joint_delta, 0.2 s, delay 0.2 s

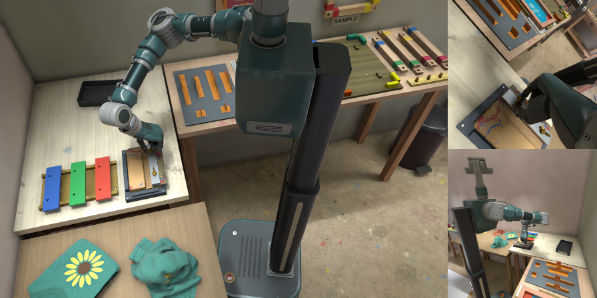R joints 73 24 -103 93 90 -94 -144, 416 -56 70, 12 9 -99, -81 -57 -15, 6, tips 15 31 125, 15 62 125, 7 43 74, -10 40 66, -21 39 59. Torso joints 837. Base. Camera 60 687 1005, 9 -63 -77, -99 -12 -1

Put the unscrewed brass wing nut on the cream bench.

R504494491507482491458499t500500500i500500500m500500500r500500500l500500500 B500500500
